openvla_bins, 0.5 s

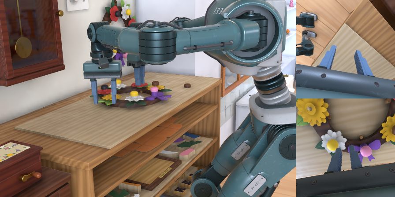R -33 -69 1623, 3 96 28, 51 -26 82, 19. L -134 4 1235, 4 96 29, -100 2 7, 46. Base. Camera 492, -4 -96 -28

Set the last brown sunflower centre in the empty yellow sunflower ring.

189 113 194 128 128 128 112 128 128 128 128 128 128 106 128 128 128
